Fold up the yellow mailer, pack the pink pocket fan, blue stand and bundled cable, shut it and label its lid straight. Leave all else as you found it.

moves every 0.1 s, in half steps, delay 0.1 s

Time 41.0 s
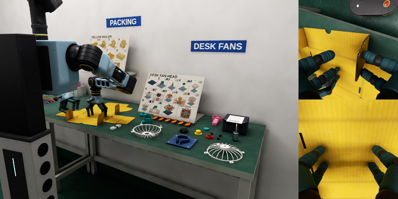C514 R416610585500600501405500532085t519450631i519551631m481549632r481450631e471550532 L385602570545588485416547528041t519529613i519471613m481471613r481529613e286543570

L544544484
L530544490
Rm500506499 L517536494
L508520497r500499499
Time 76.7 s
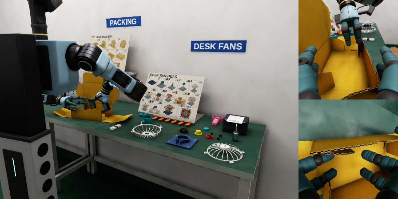C514 R419601577457590500414458529041t519471613i519528613m481528613r481472613e485554513 L388593589596509475474508404112t519566631i519434631m481431630r481567631e287562550

R589434526496498487500t500492506i500510507m500510507r500490507 Lm500516505
R608438506500498488500t500491510i500509510m500509510r500491510
R623450488505500491500i500509510m500509510r500491510 Lr500495502
R630470477510500497500t500494507i500506507m500506507r500494507 Lm500515505
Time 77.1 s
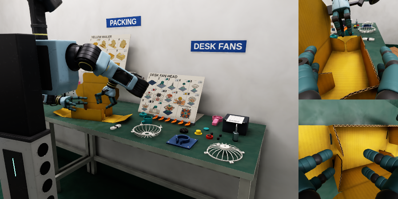C514 R432592580462592499411464528056t519464620i519536620m481536620r481464620e490548513 L388593589596509475474508404112t519566631i519434631m481433631r481568631e287562550

R635482471516500502500t500497503 Lm500515504r500494502
R637502473517500506500
R634522477517500508500m500501500
R621554483515500510500 Lm500514504
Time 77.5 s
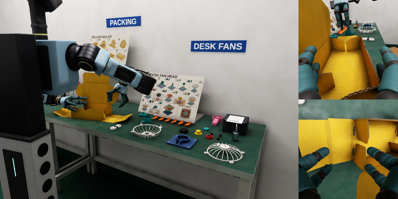C514 R453589577461592507412460525064t519460625i519540625m481540625r481460625e498542499 L388593589596509475474508404112t519566631i519434631m481435631r481566631e287562550

R602580489511500511500 Lm500513504
R569594493
R538592499 Lm500512504
R514568500500502502500 Lr500497501
